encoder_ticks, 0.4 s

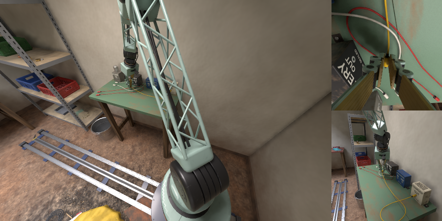R joints 23 41 95 20 25 -41, 908 -316 58, 37 1 -93, -1 100 0, 11. Torso joints 36. Base. Camera 34 149 628, 47 -53 -70, -75 -66 0
2308,2517,3132,2279,2334,1585,11,36,0,0,2048

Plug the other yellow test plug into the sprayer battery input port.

2266,2516,3125,2060,2305,2019,0,36,0,0,2048
